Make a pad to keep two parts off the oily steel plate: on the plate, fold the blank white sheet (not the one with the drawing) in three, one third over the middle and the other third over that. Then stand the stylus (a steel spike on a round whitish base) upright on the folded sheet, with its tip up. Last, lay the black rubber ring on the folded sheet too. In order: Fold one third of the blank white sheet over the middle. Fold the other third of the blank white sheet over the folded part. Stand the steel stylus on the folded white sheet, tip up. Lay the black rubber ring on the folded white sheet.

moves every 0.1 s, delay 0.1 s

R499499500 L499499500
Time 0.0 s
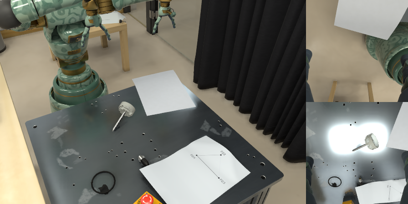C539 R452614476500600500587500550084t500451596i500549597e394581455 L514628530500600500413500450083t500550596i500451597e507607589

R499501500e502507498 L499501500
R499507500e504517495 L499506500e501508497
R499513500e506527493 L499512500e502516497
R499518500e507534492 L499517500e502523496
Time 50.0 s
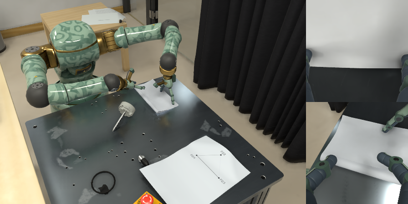C539 R487674494555553565577500436040t500475597i500525597e405647442 L516687490500600500452500588083t500550596i500451597e520639553

L498496501
L498490501t500498500
L499486501i500501500
L499487500t500501499
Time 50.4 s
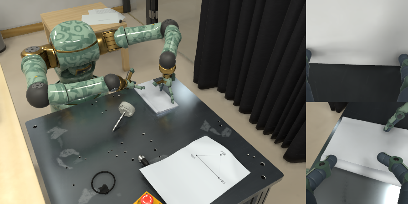C539 R487674494555553565577500436040t500475597i500525597e405647442 L516684490500600500452500588083t500548597i500450597e520638553

L499490500
Lt500502500
Lt500501500
hold
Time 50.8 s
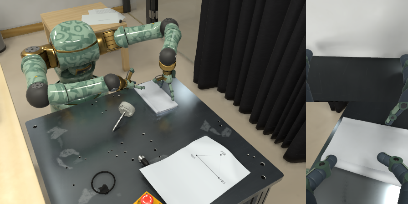C539 R487674494555553565577500436040t500475597i500525597e405647442 L516681490500600500452500588083t500550596i500451597e519637553

hold
R497494496501499499500t500488500i500512500 L503497504e501505502
R495489490501497499500t500479500i500524500 L510494507
R493483482501495499500t500478500 L522492513
R490478474502493499500t500486499 L533490519
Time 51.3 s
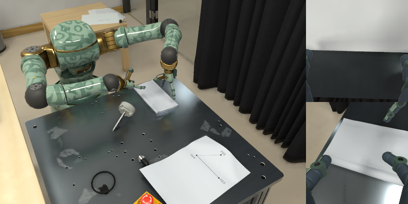C539 R486672492554552566578499437060t500464597i500535598e403648442 L518680491500600500452500588083t500550596i500451597e519638555

R487478467503492498500i500505499 L540490524
R485483462503492498500 L543490526
R484490461503492498500 L544490527
R485498464502493498500e494507499 L545490527500500499500
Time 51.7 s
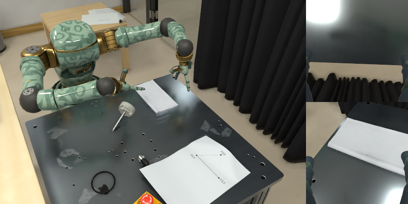C539 R481664478547548574584500446084t500451597i500549597e398651440 L535676501500600500452500588083t500550596i500451597e518640562

R488505470501495499500e497504499 L543491526
R491510478 L539491523
R494510486500499500500 L529493517
R496507493 L517495511
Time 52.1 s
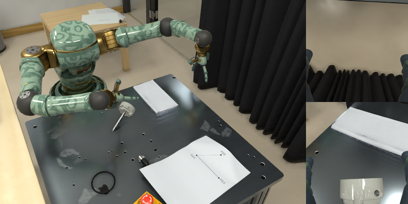C539 R476665464542546578588500453084t500450596i500549597e396654439 L555673512500600500451500587083t500550596i500451597e518641564

R498503497 L508497506
R499501499
hold
hold
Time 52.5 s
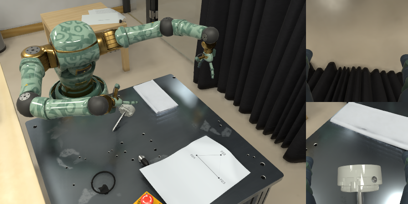C539 R475668462541546579589500454084t500450596i500549597e395655439 L560672515500600500452500588083t500550596i500451597e518640563

hold
hold
R499502501
R499506501
R499512500
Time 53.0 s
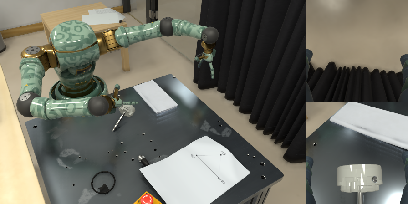C539 R475669462541546579589500454084t500450596i500549597e395655439 L560672515500600500452500588083t500550596i500451597e518640563

R499517500
R499519500
R499518500
R499515501500501500500
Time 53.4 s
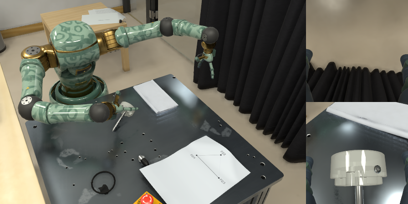C539 R476676462542546579589500453084t500450596i500549597e395659440 L560672515500600500452500588083t500550596i500451597e518640563

R499511501
R498507501
R499503500
R499501500
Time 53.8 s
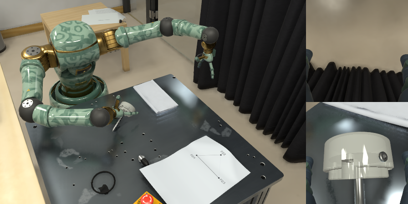C539 R475681462542546578588500453084t500450596i500549597e395662440 L560672515500600500452500588083t500550596i500451597e518640563

hold
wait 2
Rt500509500i500488500
Rt500512500
Rt500511500i500490500
